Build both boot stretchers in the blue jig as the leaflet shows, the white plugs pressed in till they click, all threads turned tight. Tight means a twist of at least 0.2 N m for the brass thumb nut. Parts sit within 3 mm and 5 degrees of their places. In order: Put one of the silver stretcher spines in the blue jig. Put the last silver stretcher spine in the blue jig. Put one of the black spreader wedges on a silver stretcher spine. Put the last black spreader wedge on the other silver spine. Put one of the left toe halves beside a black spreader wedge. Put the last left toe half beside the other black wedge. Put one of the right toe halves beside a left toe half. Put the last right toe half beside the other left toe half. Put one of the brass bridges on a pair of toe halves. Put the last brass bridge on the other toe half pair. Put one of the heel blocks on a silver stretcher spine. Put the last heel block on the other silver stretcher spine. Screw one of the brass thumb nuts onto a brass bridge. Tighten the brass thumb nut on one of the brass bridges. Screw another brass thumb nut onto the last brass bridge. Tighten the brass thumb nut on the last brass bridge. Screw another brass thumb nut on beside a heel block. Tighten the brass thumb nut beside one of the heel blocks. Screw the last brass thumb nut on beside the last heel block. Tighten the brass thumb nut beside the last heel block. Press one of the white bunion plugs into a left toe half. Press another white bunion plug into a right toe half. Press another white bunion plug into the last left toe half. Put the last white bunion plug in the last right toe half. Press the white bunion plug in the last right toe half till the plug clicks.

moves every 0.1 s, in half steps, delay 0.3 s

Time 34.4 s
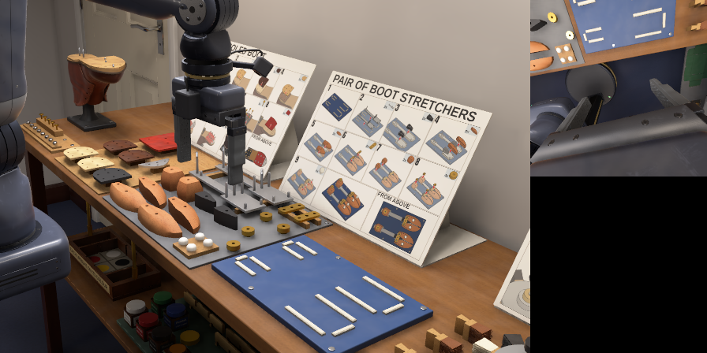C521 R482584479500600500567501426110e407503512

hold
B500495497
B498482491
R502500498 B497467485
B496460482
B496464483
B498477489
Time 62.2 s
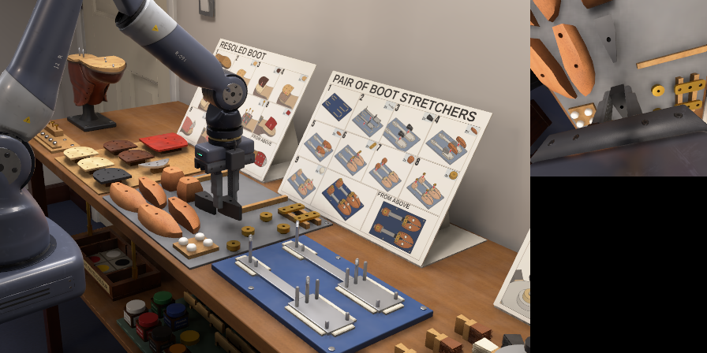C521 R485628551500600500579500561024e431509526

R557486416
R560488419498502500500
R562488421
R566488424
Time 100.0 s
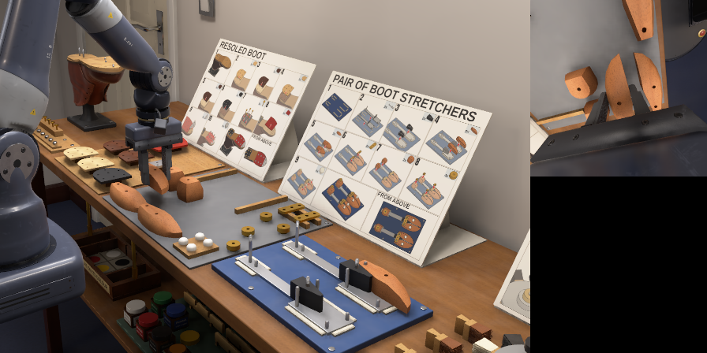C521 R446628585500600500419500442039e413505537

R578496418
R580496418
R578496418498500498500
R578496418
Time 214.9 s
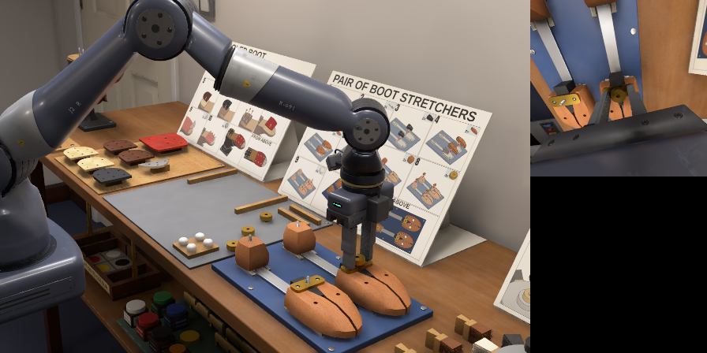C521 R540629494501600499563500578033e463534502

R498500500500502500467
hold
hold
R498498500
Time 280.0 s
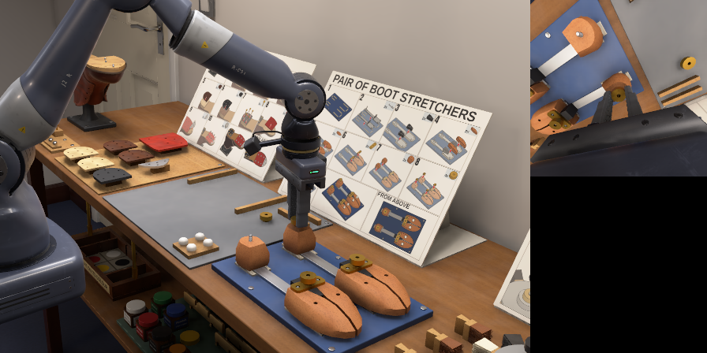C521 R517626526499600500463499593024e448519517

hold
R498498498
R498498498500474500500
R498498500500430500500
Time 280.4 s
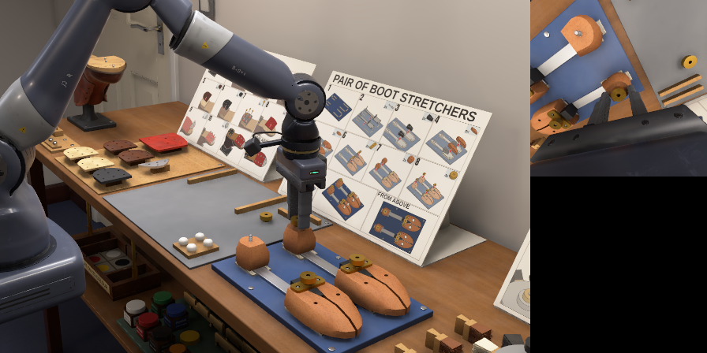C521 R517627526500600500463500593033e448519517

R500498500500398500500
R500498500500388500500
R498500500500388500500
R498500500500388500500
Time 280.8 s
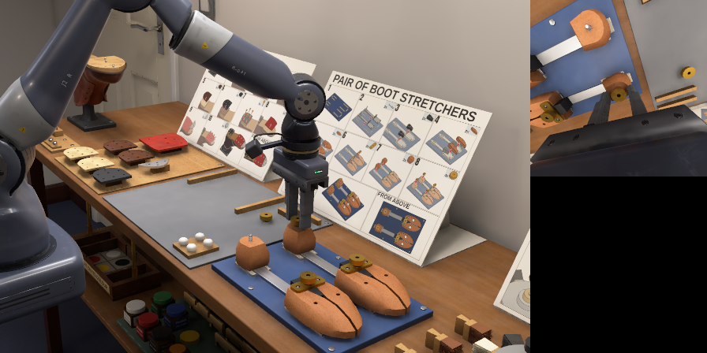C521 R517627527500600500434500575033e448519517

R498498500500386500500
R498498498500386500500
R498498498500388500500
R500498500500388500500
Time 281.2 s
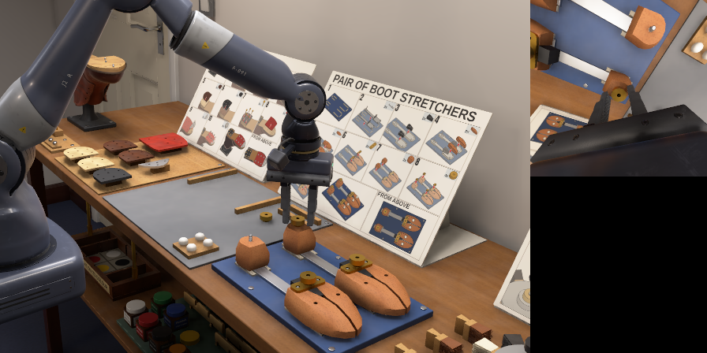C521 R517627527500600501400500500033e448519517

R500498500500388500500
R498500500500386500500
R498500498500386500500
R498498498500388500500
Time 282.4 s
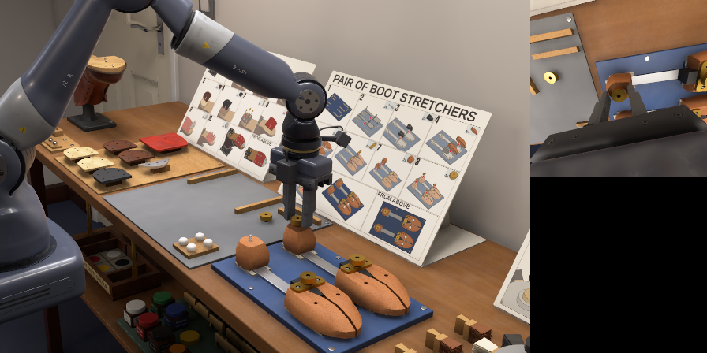C521 R517626527499600500582501443033e448519517

R498498500500386500500
R498498500500386500500
R498500500500386500500
R498498498500388500500
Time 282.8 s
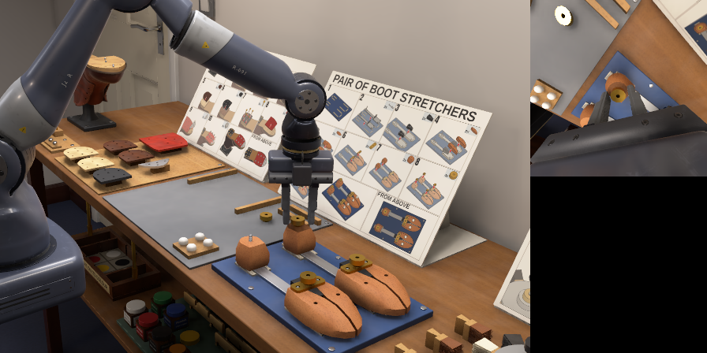C521 R517626526500600500597500524033e448519517

R498498498500412500500
R500498498500458500500
R500500500
hold
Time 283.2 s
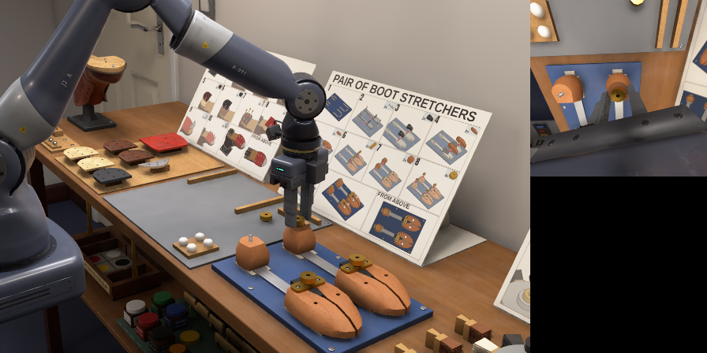C521 R517626527500600500548500587033e448519517

hold
hold
R498498498500500500467
hold
hold
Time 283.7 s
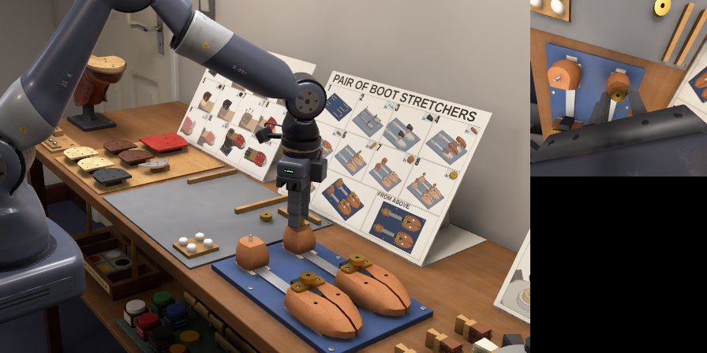C521 R517627527500600500539500592033e448519517

hold
R500500500500508498500
R500500500500546500500
R500500500500588500500
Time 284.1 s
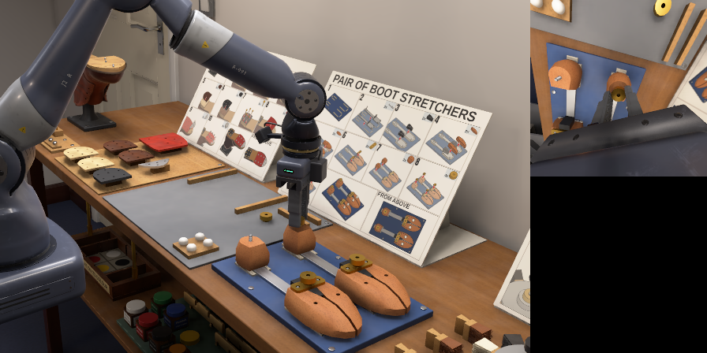C521 R517626526500600500540500592024e448519517

R500500500500608500500
R500500500500612500500
R500500500500612500500
R500500500500612498500
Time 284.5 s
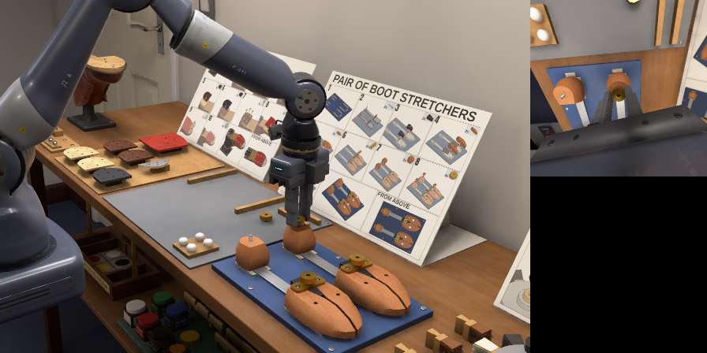C521 R517626526499600500581501558024e448519517

R500500500500612498500
R500500500502614500500
R500500500502614500500
R500500500500614500500
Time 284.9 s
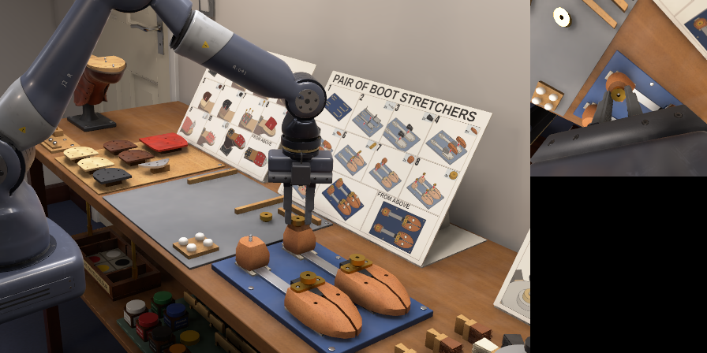C521 R517626526499600500595501468024e448519517

R500502500500614500500
R500502500500614500500
R498502500500614500500
R498502500500614500500
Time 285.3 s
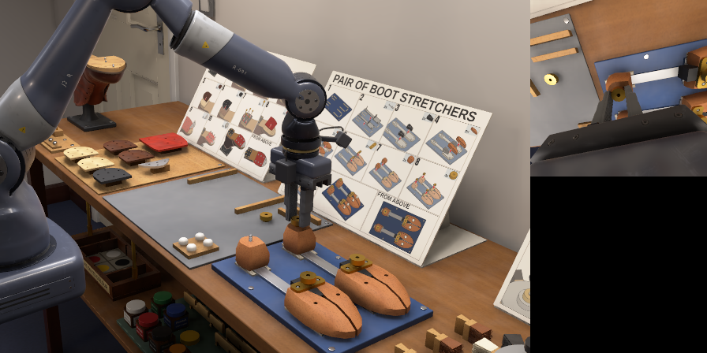C521 R517626526499600500548500412024e448519517

R498502500500614500500
R498502500500612500500
R498502500500612500500
R498502500500614500500
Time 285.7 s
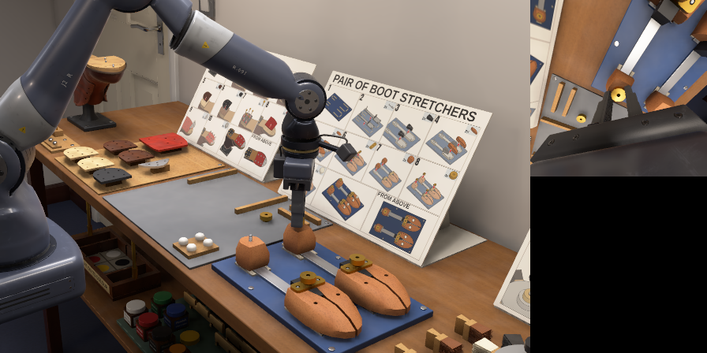C521 R517627526499600500466500406024e448519517

R498502500500612500500
R498502500500612500500
R498502500502614500500
R498502500502614500500
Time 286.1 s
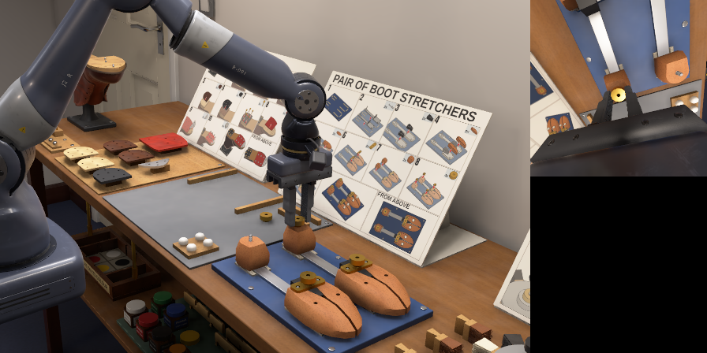C521 R517627527499600500407499463024e448519517

R500502500500614500500
R500502500500614500500
R498502500500614500500
R498502500500606500500
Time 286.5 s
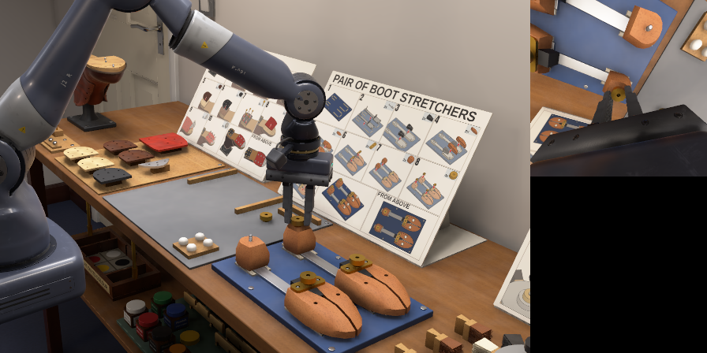C521 R517627527500600501411499545024e448519517

R498502500500566500500
R498502500500526500500
hold
hold
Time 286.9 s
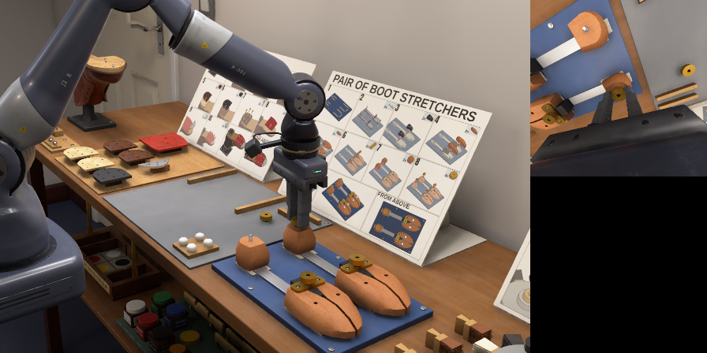C521 R517627526500600500462500593024e448519517

R498502500500498500510
R498502500500498500509
hold
hold
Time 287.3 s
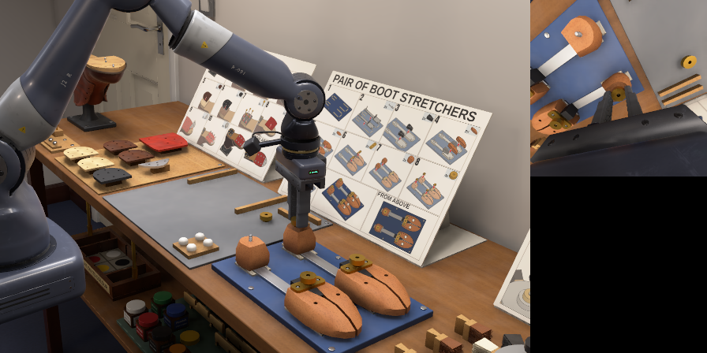C521 R517627526500600500463500593029e448519517

R500500500500492500500
R500500500500452500500
R498498498500410500500
R498498498500390500500
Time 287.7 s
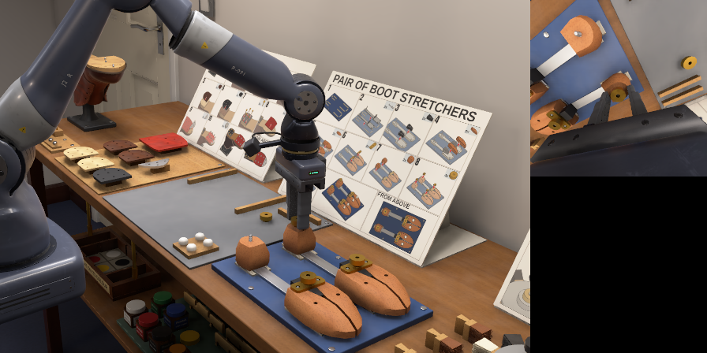C521 R517627527500600500457500590033e448519517

R498498498500388500500
R498498500500386500500
R498498500500388500500
R500500500500388500500
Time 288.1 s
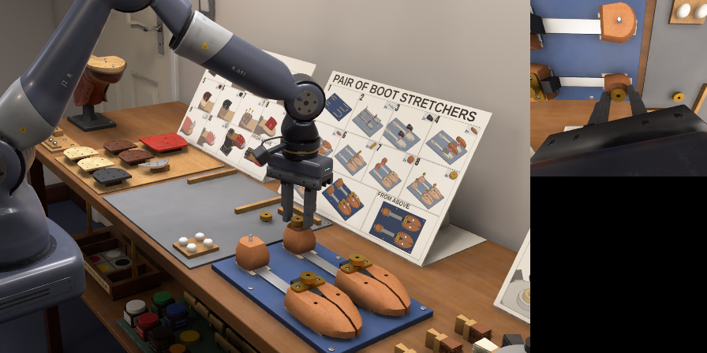C521 R517627527500600500409500541033e448519517

R500500498500388500500
R498498498500386500500
R498498498500386500500
R498498500500388500500
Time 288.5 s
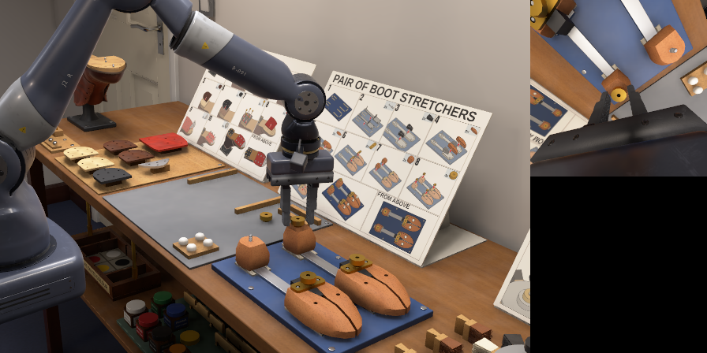C521 R517627527499600500408500460033e448519517

R500498500500386500500
R500498500500384500500
R500500498500384500500
R498500498500386500500
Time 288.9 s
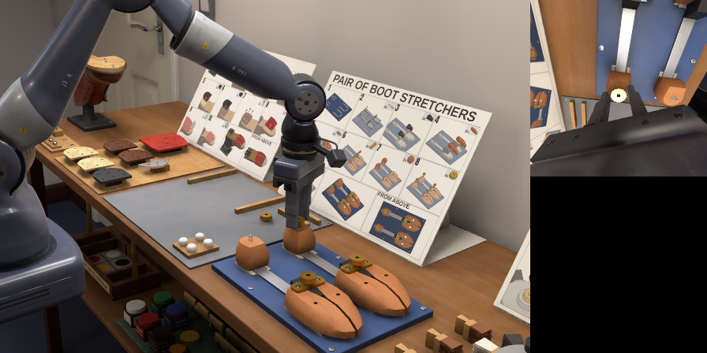C521 R517627527499600500469500405033e448519517

R498498498500388500500
R498498500500386500500
R500498500500386500500
R500500500500386500500
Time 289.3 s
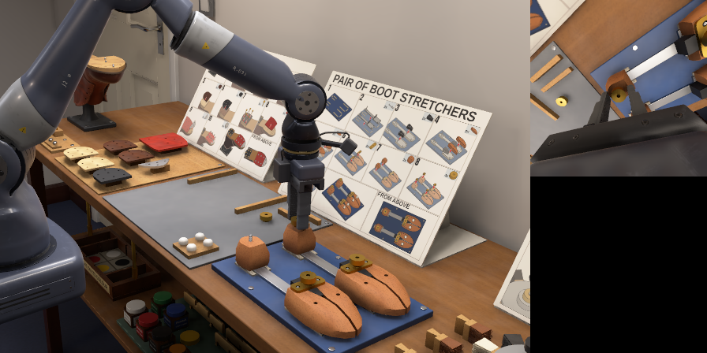C521 R517627526499600500551501414033e448519517

R498500500500388500500
R498498500500386498500
R500498498500388498500
R500498498500386500500
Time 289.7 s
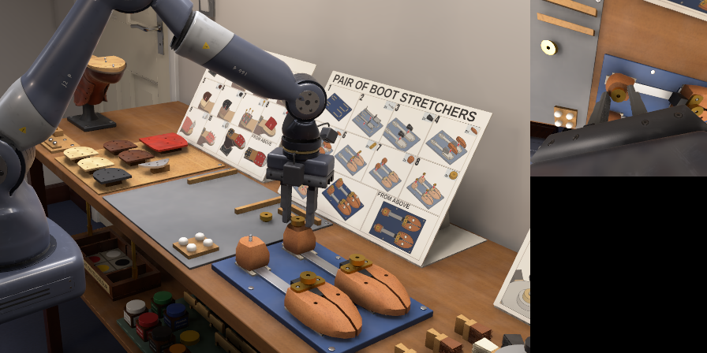C521 R517627527499600500598501482033e449519517

R498498500500386500500
R498498500500388500500
R498500500500396500500
R500500498500434500500
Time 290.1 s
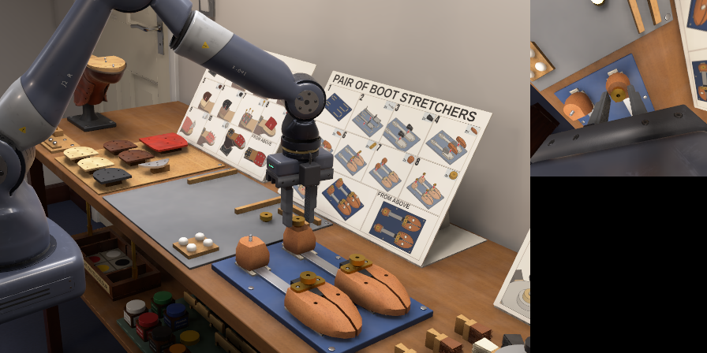C521 R517627526500600500578500562033e448519517

R500498498500478500500
hold
hold
R498500500500500500467
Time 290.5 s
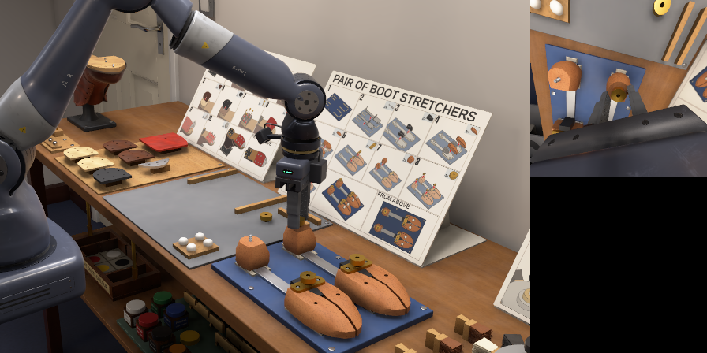C521 R517627526500600500539500592033e448519517

hold
hold
hold
R498498500500508500500
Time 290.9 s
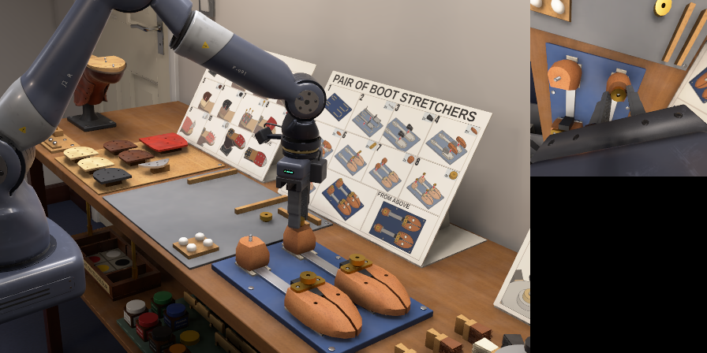C521 R517627526499600500539500592025e448519517

R498498500500548500500
R498500500500590500500
R498500500500608500500
R498500500500612500500
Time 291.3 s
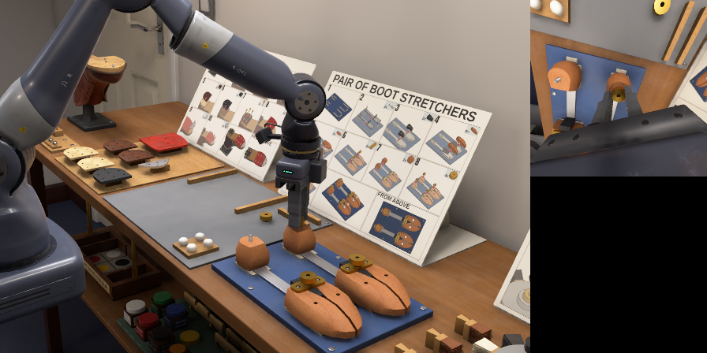C521 R517627526500600500552500585024e448519517

R498500500500612500500
R498500500500614500500
R498500500500614500500
R498500500500612500500
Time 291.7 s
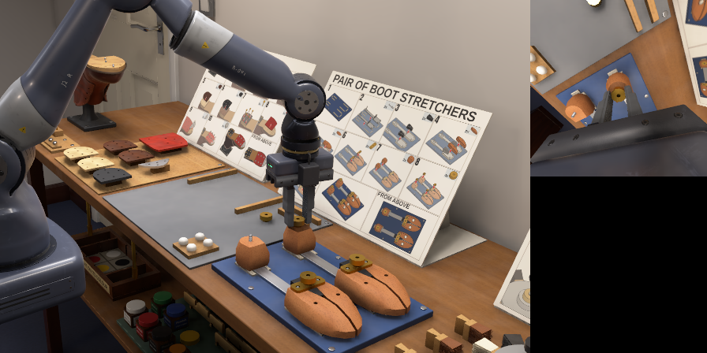C521 R517627526499600500598501520024e448519517

R498500500500614500500
R498500500500614500500
R498500500500612500500
R498500500500612500500
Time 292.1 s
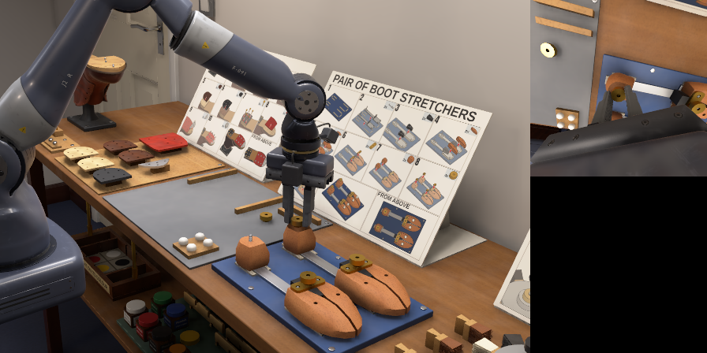C521 R517627526499600500580501440024e448519517

R498500500500614500500
R498500500500612500500
R500500500500616500500
R500500500500614500500
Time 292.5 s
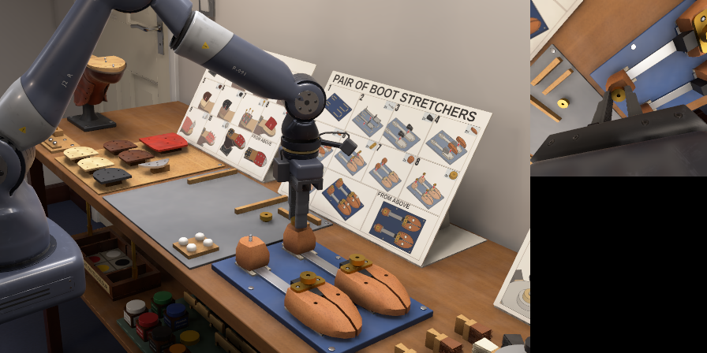C521 R517627526499600500509500400024e448519517

R500502500500614500500
R498502500500614500500
R498502500500612500500
R500502500500612500500
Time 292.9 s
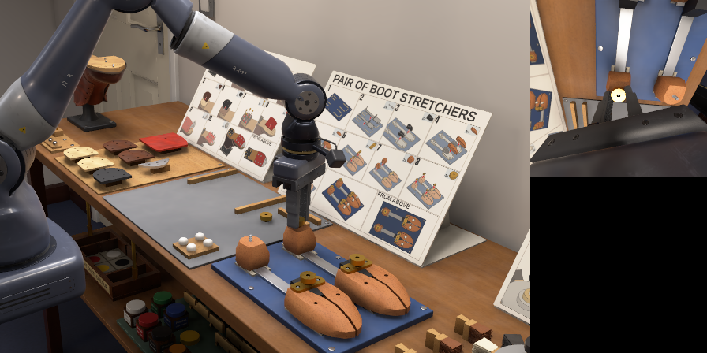C521 R517627526499600500430499428024e449519517

R500502500500614500500
R500502500500614500500
R500502500502612500500
R500502500502614500500
